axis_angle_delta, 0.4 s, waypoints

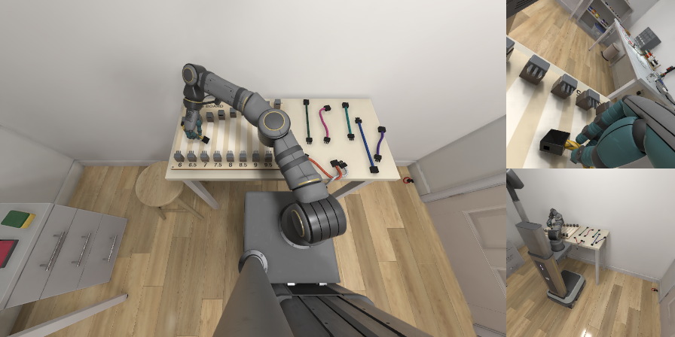R 396 379 853, 0 0 -100, -90 44 0, 5, tips 13 27 106, 18 44 106, 2 44 106. Base. Head 0 66. Camera -1 159 1415, 41 0 -91, 0 -100 0

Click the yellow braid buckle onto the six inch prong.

position: 0.7 0.0 -2.8; rotation: -0.10 0.03 0.99 1.6; gripper: 0.0; thumb: 0.0 0.9 -0.4; index: -0.1 0.0 -0.2; middle: 0.1 0.2 -0.2
